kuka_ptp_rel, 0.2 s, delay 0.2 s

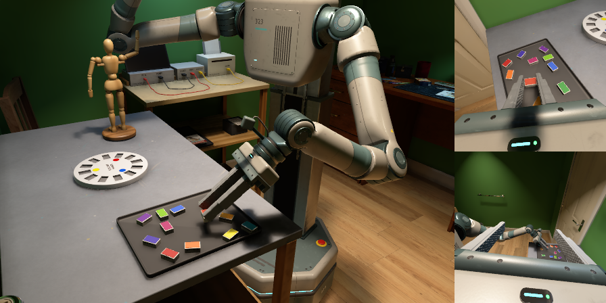R joints 69 49 -11 137 -72 67 25, 410 -116 530, 28 93 -22, 95 -31 -10, 128. L joints 27 33 -18 108 -133 71 -4, 708 232 53, 63 -41 -66, -54 -84 0, 31. Torso joints 694. Base. Camera 1177 674 495, -70 -58 -42, -64 77 1

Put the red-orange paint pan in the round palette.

R: PTP_REL {A1 0.10, A2 -0.03, A3 -0.06, A4 0.01, A5 -0.03, A6 0.01, A7 0.07}
L: PTP_REL {A1 0.79, A2 -4.98, A3 -2.79, A4 2.05, A5 -7.19, A6 3.31, A7 4.49}
L: GRIP(25.4)
